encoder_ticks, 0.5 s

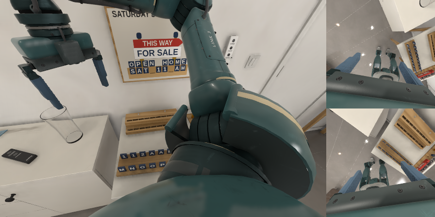R joints 137 43 -107 106 -53 97 -119, 377 -175 499, 0 0 -100, 0 -100 0, 110. L joints 145 37 -113 98 -46 98 -124, 383 163 541, 0 0 -100, 0 -100 0, 110. Torso joints 472. Base. Head -58 40. Camera 74 -72 649, 41 -65 -64, -85 -53 0
3608,2534,834,3257,1443,3150,689,110,3700,2465,765,3167,1521,3158,634,110,472,0,0,2048,1389,2503

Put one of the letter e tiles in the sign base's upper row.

3567,2607,822,3288,1387,3127,785,110,3700,2465,765,3167,1521,3158,634,110,472,0,0,2048,1390,2503
